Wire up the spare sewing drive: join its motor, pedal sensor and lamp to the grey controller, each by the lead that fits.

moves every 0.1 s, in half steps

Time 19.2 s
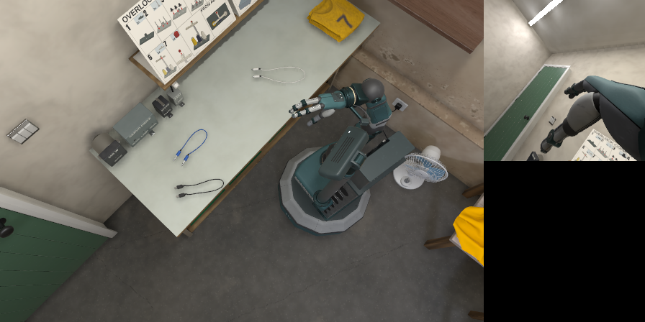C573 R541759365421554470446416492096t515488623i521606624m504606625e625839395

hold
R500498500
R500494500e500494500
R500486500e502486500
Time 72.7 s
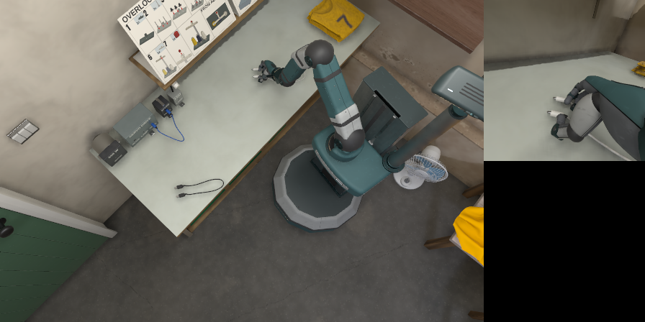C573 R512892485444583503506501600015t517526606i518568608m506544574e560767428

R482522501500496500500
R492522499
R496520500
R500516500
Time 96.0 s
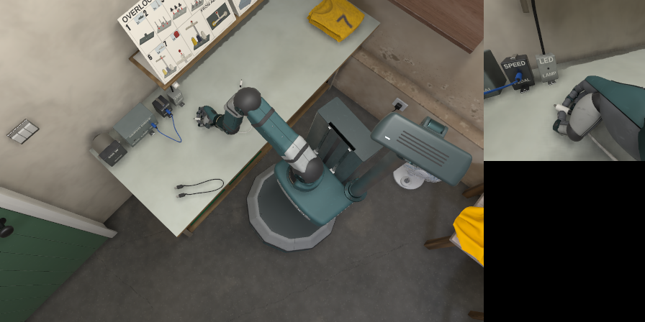C573 R438897428428569492488500599004t518532607i518559608m506544574e498778390

Rt500505497i501495497m500500497
R500502500t500507497i501493497
Rt500505498i501495498m500500497
Rt500505497i501495497m500500497
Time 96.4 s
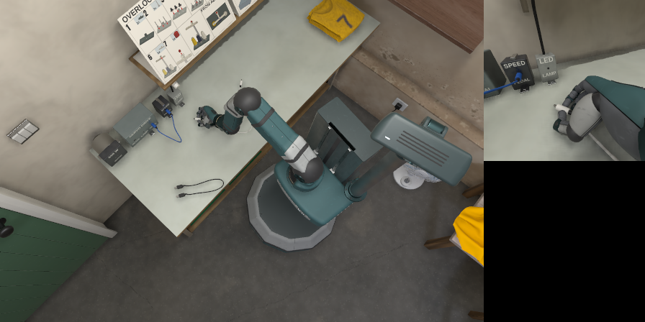C573 R438897428429569492488500599003t518533606i518558607m506545572e498778390

Ri501494497m500500497
R500496500m500500497
R500488500t500505498m500500497
R500474500t500505499i501493497m500500497
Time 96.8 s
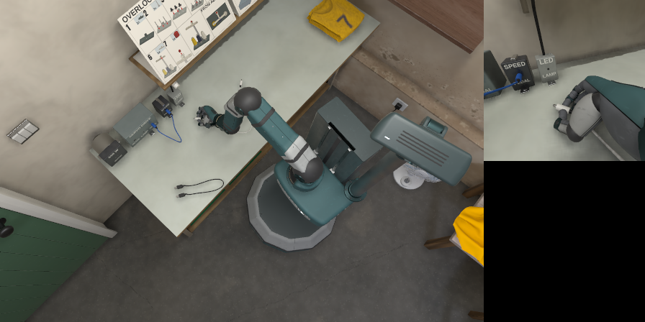C573 R438896428429570492489500599002t518535604i518558608m506545568e499777389

R500458500t500502501i501495498m500500497
R502440500t500501500i501496498m500500497
R504430500
R502440500
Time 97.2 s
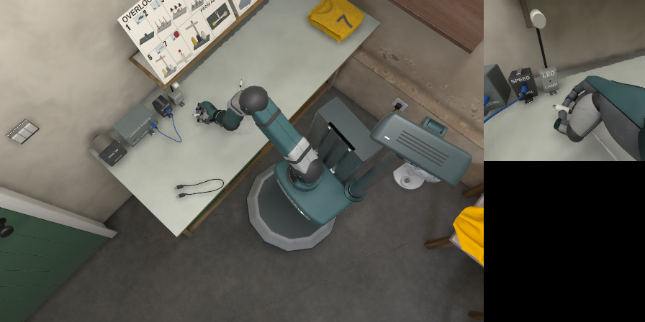C573 R438884428429569492489500599002t518534606i519558608m506545564e504767385

R502458500
R500478502
hold
hold
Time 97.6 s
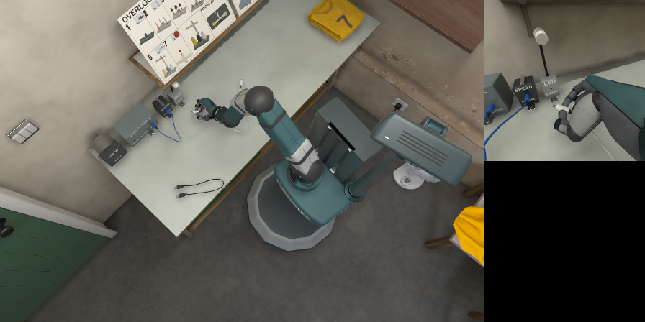C573 R439878429429570492489500599002t518534606i519558608m506545564e508763382

R500502498500500502500
hold
R500500500500500500500
hold
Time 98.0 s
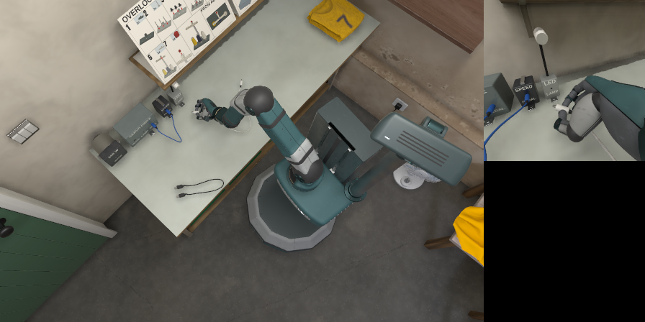C573 R438878428428569492489500599002t518534606i519558608m506545564e507763383

R498496502496502502500t501504499i501494496
R496488504490506503500t501506498i502491495
R489476509480514504500m500500499
R485464515467522508500t501508497
